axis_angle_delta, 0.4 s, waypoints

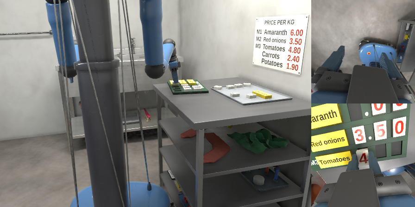R 409 -330 879, 2 -17 -98, -99 -11 0, 29. L 450 293 883, 0 0 -100, 0 -100 0, 94. Base. Camera -1142 -297 1216, 95 6 -30, 5 -100 -3

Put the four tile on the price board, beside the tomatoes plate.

right position: 0.1 0.1 -1.6; gripper: 2.0
left position: 0.0 0.0 0.0
base: 0.0 0.0 0.0
